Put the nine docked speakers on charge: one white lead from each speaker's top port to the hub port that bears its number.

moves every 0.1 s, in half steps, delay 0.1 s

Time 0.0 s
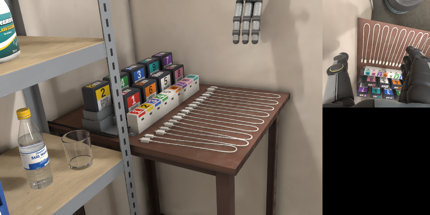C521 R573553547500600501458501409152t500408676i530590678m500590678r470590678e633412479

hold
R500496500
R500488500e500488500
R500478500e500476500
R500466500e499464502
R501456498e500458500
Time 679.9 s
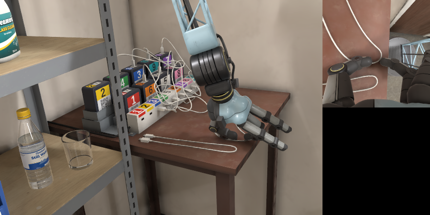C521 R548615473533589531584487448020t500477658i530625657m500520660r470625657e509442478

R498450535500478500500
R495464551498470499500
R489478562500466500500t500501499
R488484565500466500500
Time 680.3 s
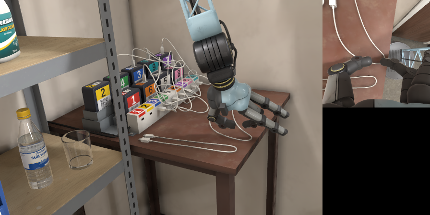C521 R547607481527589536592487463020t500477659i530625657m500520660r470625657e510433479

R488488565500466500500
R488492568500468500500
R487496572502476501500
R485496575502486501500
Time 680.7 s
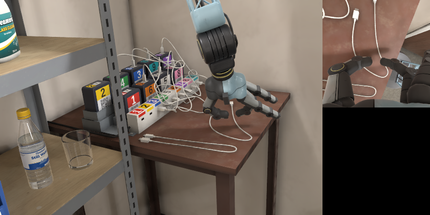C521 R545604494519589541598486485019t500478658i530625657m500520660r470625657e513430483

R486496564
R489498548
R492500525
R497500510
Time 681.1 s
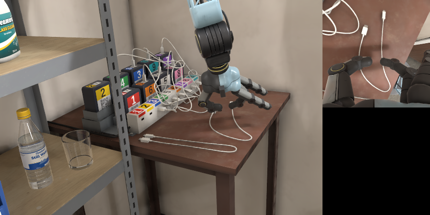C521 R542604505517589542598487489019t500478658i530625657m500520660r470625657e515428486

hold
hold
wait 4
R500502500
hold
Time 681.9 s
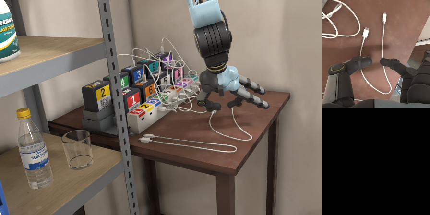C521 R542604507517589542598487489019t500478658i530625657m500520660r470625657e516428486

hold
hold
R496504516500492500500t500498500m500502500
R492512534500484500500t500496500m500504500
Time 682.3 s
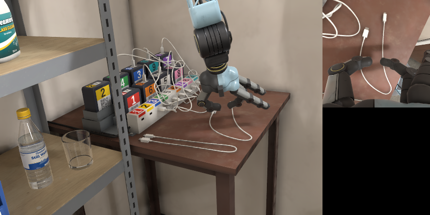C521 R542604507516589542599487490019t500478658i530625657m500520660r470625657e516429486

R487520554500476500500
R482526563500470500500
R481526564499470502500
R483526561499476502500
